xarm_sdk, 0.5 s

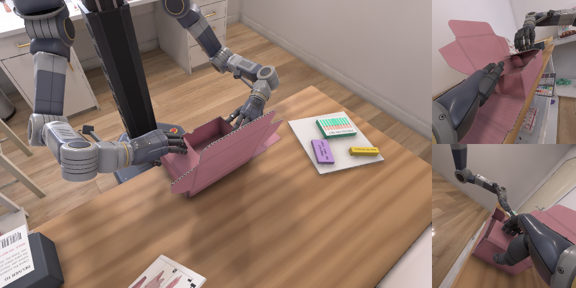R 536 -95 86, -1 43 -90, -3 90 43, 59, tips 15 9 125, 21 84 125, 3 83 126, -13 85 122, -27 87 109. L 537 140 17, 7 -61 -79, -62 59 -52, 30, tips 55 -104 74, 27 -143 97, 5 -153 102, -17 -147 94, -40 -123 85. Base. Camera 948 -236 639, -51 38 -77, 57 82 2
right.set_servo_cartesian([536.5, -95.0, 85.6, 154.7, 0.0, -178.4])
right.set_gripper_position(525)
right.move_thumb(15.0, 9.3, 124.6)
right.move_index(21.3, 83.7, 124.9)
right.move_middle(3.3, 83.5, 126.0)
right.move_ring(-12.7, 84.6, 121.6)
right.move_little(-27.1, 86.7, 109.4)
left.set_servo_cartesian([536.7, 140.2, 16.8, -146.6, -19.4, -146.3])
left.set_gripper_position(262)
left.move_thumb(55.1, -103.7, 74.1)
left.move_index(26.9, -143.3, 96.6)
left.move_middle(4.7, -153.3, 102.1)
left.move_ring(-16.5, -147.4, 94.3)
left.move_little(-39.9, -122.6, 84.8)
base.move(0.0, 0.0, 0.0)

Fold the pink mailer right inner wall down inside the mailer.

right.set_servo_cartesian([537.1, -95.2, 84.3, 154.9, -0.1, -178.4])
right.set_gripper_position(517)
right.move_thumb(14.8, 9.9, 124.2)
right.move_index(21.2, 83.8, 124.9)
right.move_middle(4.2, 81.7, 125.1)
right.move_ring(-12.7, 84.7, 121.6)
right.move_little(-27.0, 86.4, 109.5)
left.set_servo_cartesian([540.4, 147.0, -2.0, -147.0, -7.2, -146.2])
left.set_gripper_position(266)
left.move_thumb(57.6, -102.8, 74.2)
left.move_index(27.0, -143.2, 96.4)
left.move_middle(4.8, -153.4, 102.0)
left.move_ring(-19.0, -142.0, 100.8)
base.move(0.1, 0.0, 0.0)
